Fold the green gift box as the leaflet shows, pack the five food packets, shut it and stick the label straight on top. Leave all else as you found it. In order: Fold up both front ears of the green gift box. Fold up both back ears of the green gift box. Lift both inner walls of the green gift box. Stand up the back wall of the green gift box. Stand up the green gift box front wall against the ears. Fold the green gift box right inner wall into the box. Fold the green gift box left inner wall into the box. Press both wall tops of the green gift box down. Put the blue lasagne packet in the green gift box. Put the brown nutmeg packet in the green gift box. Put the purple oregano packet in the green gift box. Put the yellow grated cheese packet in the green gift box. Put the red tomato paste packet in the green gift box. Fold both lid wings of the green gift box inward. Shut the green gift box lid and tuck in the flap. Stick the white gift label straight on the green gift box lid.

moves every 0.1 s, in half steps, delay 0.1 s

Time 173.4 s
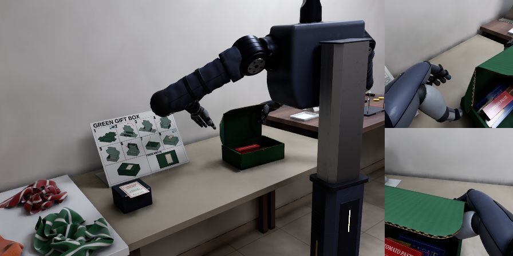C516 R577621679447582476458499591003t515540622i521557624m504558623r488559621l472558609e689572642 L519613650556582510517500401068t515495625i521412625m504412626r488412622l473410609e475562545

L531504527500526500500
L535506518500526500500
L539508507500524500500
L542512502500520500500
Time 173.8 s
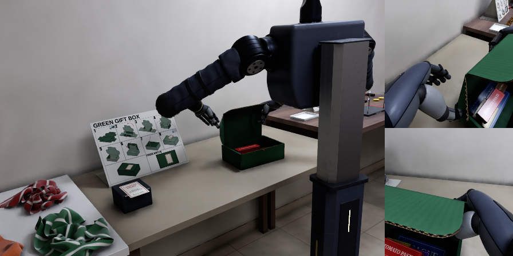C516 R577621679447582476458499591003t515540622i521557625m504558623r488560621l472558609e689572642 L526614656557582498497500400069t515495625i521411625m504411625r488411622l473409609e479566555

L542514502500514500500
L538512505500508500500t501498500i500503500m500503500r500502500l500502500
L531512507500500500500t501497500i500502500m500501500
L524514504500494500500t501489500i500506500m500503500r500504500l500504500
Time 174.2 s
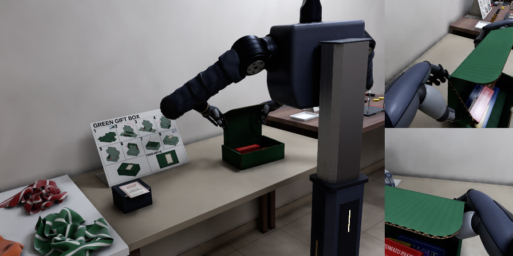C516 R577621679447582476458499591003t515540622i521557624m504558623r488560621l472558609e689572642 L535616656557582491485500401069t514496625i521412625m504412625r488412622l473410609e482569560

Rt504517494m501489494 L517512502500490500500t501479499i500510500m500506500
L513510501500490500500t501487500i500506500m500504500r500504500l499503500
L507508502502488500500t501488498i500507499m500506499r500507500l499506500
L505508503502486500500t501490498i500507499m500507499r500510500l500509500e497498495
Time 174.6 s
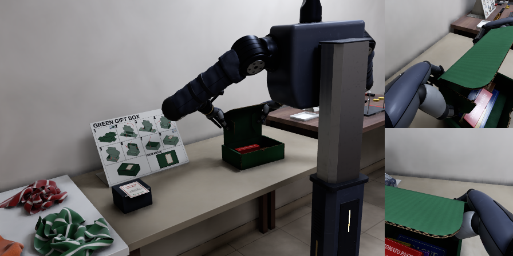C516 R577621679447582476458499591003t515540623i521557625m505558623r488560621l472558609e689572642 L539619657557582494491499400049t515484625i521421625m504417625r488416622l473415609e483570560

L502508501500486500500t501489498i500507499m500507499e497498495
L500506502500486500500t501490499i500505500l500504500
L500506502500486500500t500490499i500505500m500502500
L500506502500486500500t500487498i500510499m500506500r500506500l500505500
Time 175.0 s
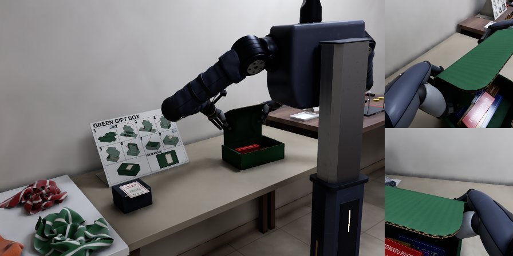C516 R577621679447582476458499591003t515540623i521557625m505558623r488560621l472558609e689572642 L540620657557582500501500400035t516476623i521427625m504425624r488425622l473424609e482570559

L502506501500484500500t500487497i500511498m500508500r500507500l500506500
L502506501500482500500t500487496i499512497m500508499r500507500l500506500
L500506502500482500500t500488496i499512497m500506499r500505500l500505500
L500506502500482500500t499489497i499512497m500504499r500504500l500504500
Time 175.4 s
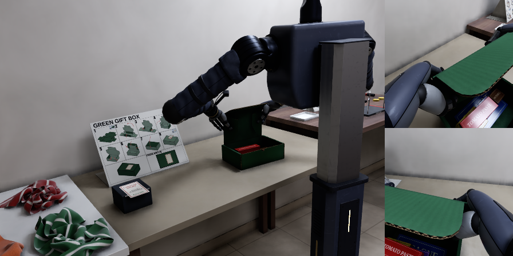C516 R577621679447582476458499591003t515540623i521557624m505558623r488559621l472558609e689572642 L540621658557582508513500401020t517467622i521432624m504432624r488432622l473430609e483573557

L499506502500482500500t499492498i500510498
L499504502498484500500t499491498i500511498m500503500r500502500l500503500
L499506504498484500500t500491497i500511497m500503500
L499506504500486500500t500490497i499511497m500504500r500503500l500503500
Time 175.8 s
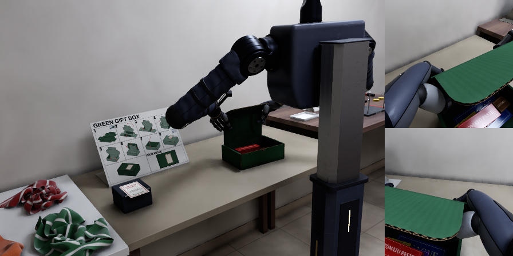C516 R577621679447582476458499591003t515540623i521557624m505558623r488559621l472558609e689572641 L540621659555582515526500404008t516461621i521438624m504437623r488437622l473434609e486577555

L499504504500486500500t500490496i499510497m500503499e510512498
L499504504498486500500t500487495i499511496m500504499r500504500l500504500
L499504506498488500500t501486495i500511497m500504500
L499504506500490500500i500512496r500503500l500503500
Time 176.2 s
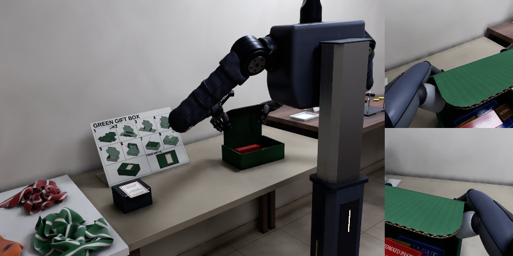C516 R577621679447582476458499591003t515540623i521557625m505558623r488559621l472558609e689572642 L540621660553582521537500407003t516460621i520442623m504441623r488440622l473438609e489580554

L499506506500494500500t501485494i500512496m500504499r500503500l500502500
L501506506500496500500t502483493i499512495m500505498l500503500
L501506506i499512496r500505498
Rt503513495i499492497m500492495r500498499 Lt501487495i499509497m500504499r500504498l500501500
